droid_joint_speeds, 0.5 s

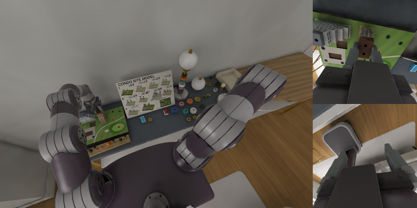R joints 69 8 54 118 -16 -1 -39, 139 -389 139, 1 -1 -100, -26 -97 1, 94. L joints 4 60 20 55 -1 45 -3, 578 225 116, 1 1 -100, 0 -100 -1, 31. Torso joints 771. Base. Camera 9 -25 874, 52 -19 -83, -34 -94 0

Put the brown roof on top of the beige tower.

[0.00, 0.00, 0.00, 0.00, 0.00, 0.00, 0.00, 0.00, 0.00, 0.01, -0.01, -0.01, 0.01, 0.01, -0.01, 0.51, 0.000, 0.000, 0.000, 0.000]
